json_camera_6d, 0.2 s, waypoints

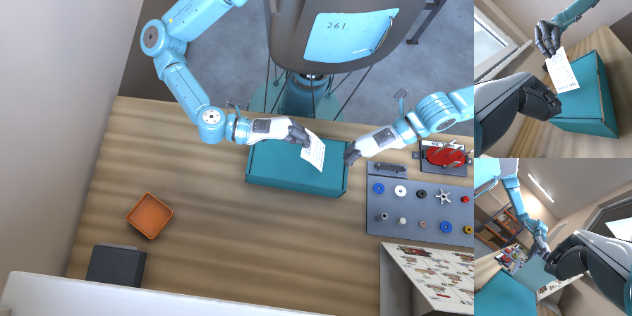R 158 -41 836, 78 34 53, 61 -16 -78, 0, tips 16 40 123, 21 51 125, 4 51 124. L 289 1 888, -24 42 87, 88 -29 38, 0, tips 15 -41 124, 21 -51 125, 4 -49 124. Base. Camera 969, 0 -33 -94
{"right": {"position": [0.158, -0.041, 0.836], "rotation": [0.175, -0.927, 0.331, 0.606, -0.163, -0.778], "gripper": 0.000, "thumb": [0.016, 0.040, 0.123], "index": [0.021, 0.051, 0.125], "middle": [0.004, 0.051, 0.124]}, "left": {"position": [0.289, 0.001, 0.888], "rotation": [-0.417, -0.858, 0.301, 0.877, -0.293, 0.380], "gripper": 0.000, "thumb": [0.015, -0.041, 0.124], "index": [0.021, -0.051, 0.125], "middle": [0.004, -0.049, 0.124]}, "base": [0.000, 0.000, 0.000]}

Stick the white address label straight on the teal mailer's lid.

{"right": {"position": [0.153, -0.036, 0.857], "rotation": [0.157, -0.927, 0.341, 0.608, -0.181, -0.773], "gripper": 0.000, "thumb": [0.019, 0.052, 0.118], "index": [0.020, 0.042, 0.121], "middle": [0.005, 0.047, 0.122]}, "left": {"position": [0.289, 0.001, 0.888], "rotation": [-0.417, -0.858, 0.301, 0.877, -0.293, 0.380], "gripper": 0.000, "thumb": [0.016, -0.044, 0.123], "index": [0.021, -0.048, 0.124], "middle": [0.004, -0.049, 0.125]}, "base": [0.000, 0.000, 0.000]}
